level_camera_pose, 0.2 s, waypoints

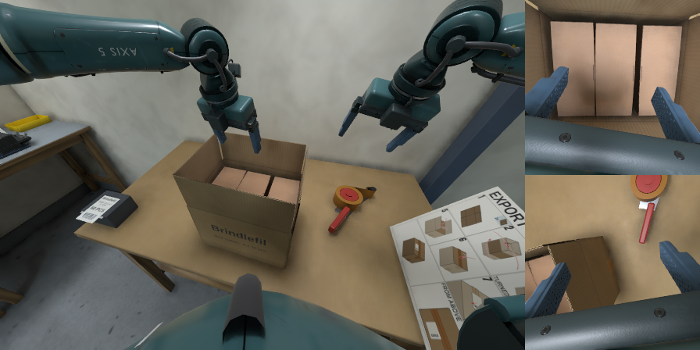R 242 201 362, -3 93 37, 92 17 -35, 100. L -59 228 387, 14 95 26, 88 -1 -47, 94. Base. Head -4 41. Camera 598, 0 66 75, 100 0 0
R560550340497593537592517465100 L485557347514595526588499453094 B500500500 E500500

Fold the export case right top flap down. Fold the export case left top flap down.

R560550341497593537592517465100 L485557347515595526588499453094 B504533468
